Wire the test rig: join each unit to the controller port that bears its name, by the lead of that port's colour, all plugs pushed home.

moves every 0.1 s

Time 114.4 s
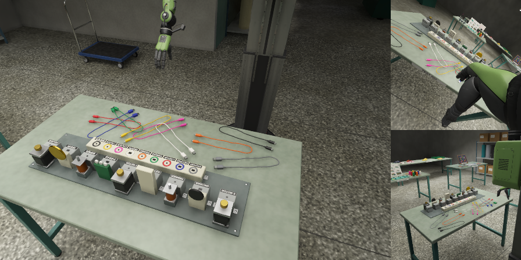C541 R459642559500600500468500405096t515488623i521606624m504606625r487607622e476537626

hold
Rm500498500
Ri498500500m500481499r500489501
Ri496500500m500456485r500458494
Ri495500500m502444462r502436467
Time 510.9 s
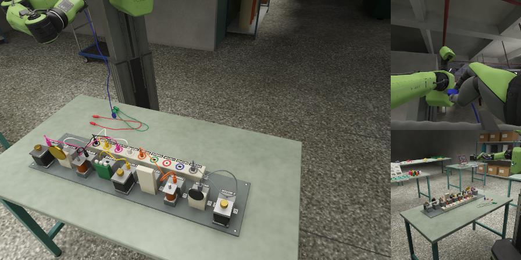C541 R391556497497538592556424533003t517534624i516560625m507545563r490543556e334559496

R495498480498510505500t500515495i503485495
R497500484499508503500t499509497i501491497
R498500488500506502500t499507498i501493498
R500500494
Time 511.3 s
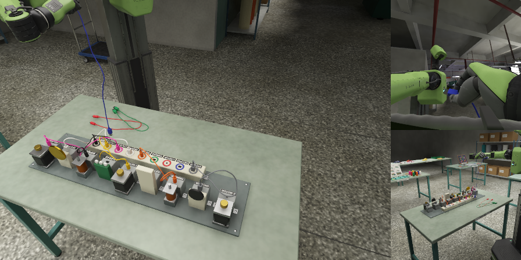C541 R390555488508541591566429526004t516534624i516560625m507545563r490543556e333554496

R500500499500501500500
hold
hold
hold
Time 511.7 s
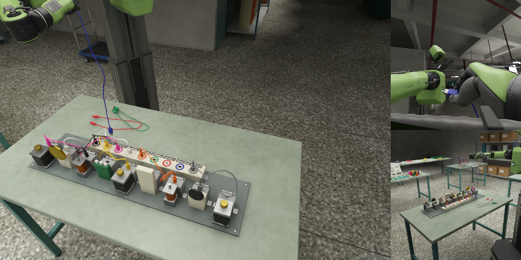C541 R390555488508541591566430525004t516533624i516560625m507545563r490543556e333554496

hold
hold
hold
hold
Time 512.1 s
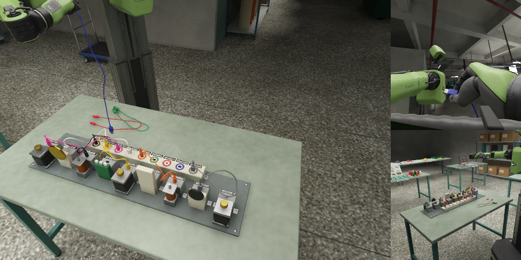C541 R390555488508541591566430525004t516533624i516560625m507545563r490543556e333554496

hold
hold
hold
hold
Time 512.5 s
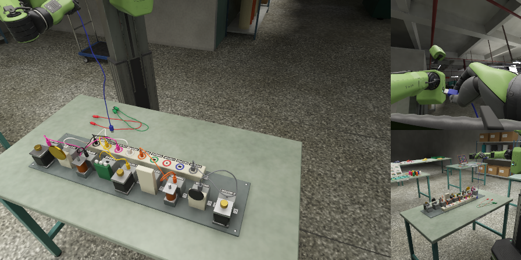C541 R390555488508541591566430525004t516533624i516560625m507545563r490543556e333554496

hold
hold
hold
hold
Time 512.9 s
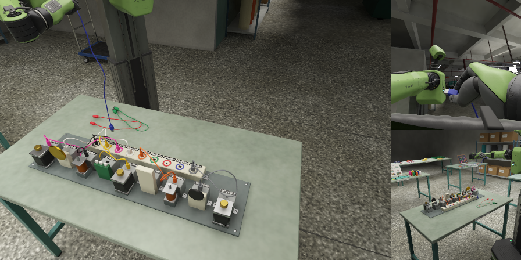C541 R390555488508541591566430525004t516533624i516560625m507545563r490543556e333554496

hold
hold
hold
hold
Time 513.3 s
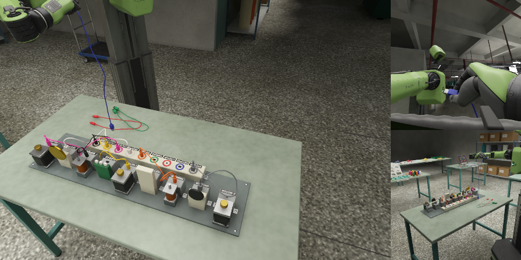C541 R390555488508541591566430525004t516533624i516560625m507545563r490543556e333554496

hold
hold
hold
hold
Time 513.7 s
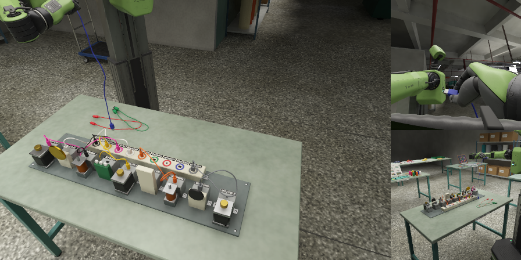C541 R390555488508541591566429525004t516533624i516560625m507545563r490543556e333554496

hold
hold
hold
hold
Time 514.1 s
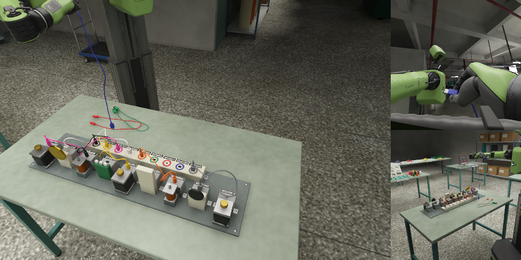C541 R390555488508541591566429525004t516533624i516560625m507545563r490543556e333554496

hold
hold
hold
hold
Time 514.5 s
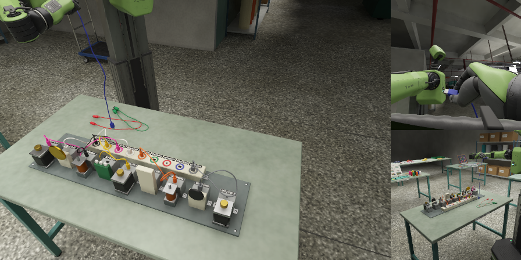C541 R390555488508541591566429525004t516533624i516560625m507545563r490543556e333554496

hold
hold
R513504501498505498500
R527508502495510496500
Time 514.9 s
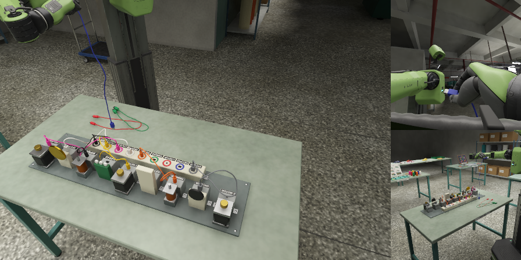C541 R392556488511541590566429524004t516533624i516560625m507545563r490543556e333553496

R539512503490514496500t501509497i501491497
R546515503485515496500t502511497i502489497
R548517504481515495500t501513496i502488496
R548517503479513495500t501515496i502486495
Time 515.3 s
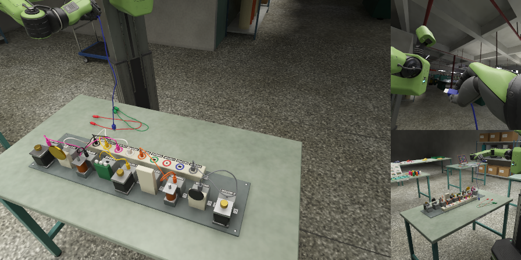C541 R411563489532556576566429525003t517534624i516560625m507545563r490543556e333542495

R545516503477511496500t501516494i503484493
R543515503476510497500t501518494i503482493
R540515503475509496500t501518493
R537514503475508496500
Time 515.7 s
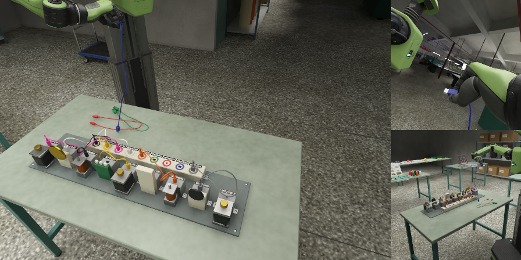C541 R429571490545576547567437539003t517534624i516559625m507545563r490543556e337530494

R533513503475507497500
R530511503475507497500
R527510504476507497500
R523509504478507497500
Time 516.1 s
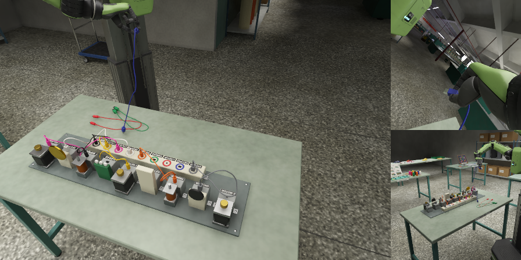C541 R442576490551585513569451553003t517534624i516560625m507545563r490543556e341521494

R518507503482506497500
R512505502486505498500
R506502501492502499500t500514495i503485494
Rt499508498i501490497
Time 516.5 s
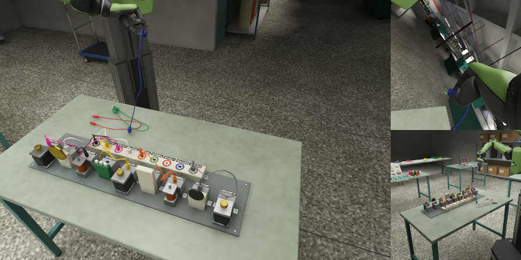C541 R448579490553584492572460557003t517534624i516560625m507545563r490543556e343517494

Rt499506498i501492497
Rt499507498
Ri501493498
B505500508
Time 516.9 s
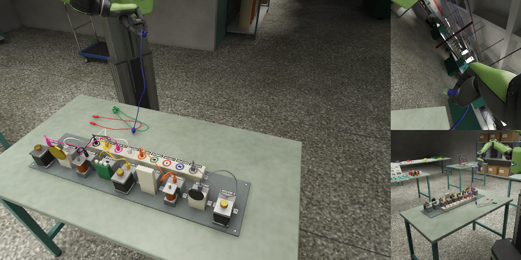C541 R448579490553584492571460558004t517533624i516559624m507545563r490543556e342517494

B513500524
B521501543
B527501557
B530502563
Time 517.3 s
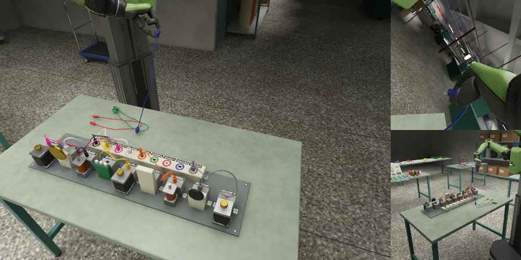C541 R464578489554584498565460565004t516533624i516560625m507545563r490543556e360517481

B530502562
B526502554
B520501539
B511501522
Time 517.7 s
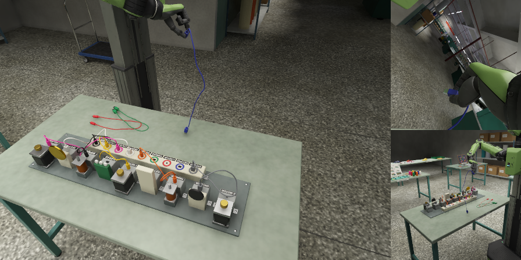C541 R489579490553584506554460574004t516533624i516560625m507545563r490543556e388517466

hold
hold
hold
hold
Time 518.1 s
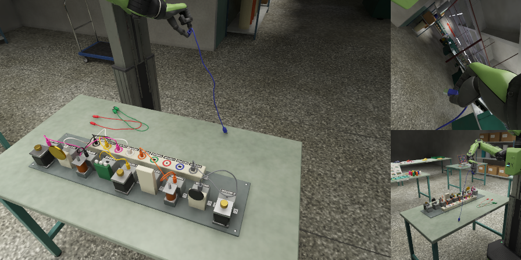C541 R491578491554584507552460575004t516533624i516560625m507545563r490543556e390517465

hold
hold
hold
hold
